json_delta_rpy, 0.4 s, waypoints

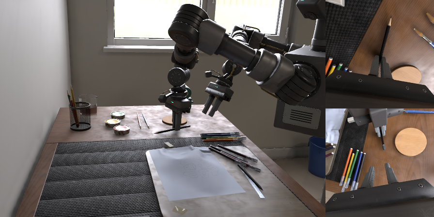R 400 164 68, 20 49 -85, 92 -39 -1, 30. L 478 283 19, 0 0 -100, 91 -41 0, 7. Camera -126 1285 469, 53 -79 -31, -82 -57 4

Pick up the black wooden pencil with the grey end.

{"right": {"position": {"x": -0.1, "y": -0.3, "z": -0.1}}, "left": {"position": {"x": 0.3, "y": -0.4, "z": -8.7}, "rotation": {"roll": 0.0, "pitch": -0.1, "yaw": -0.1}, "grip": 0.03}}
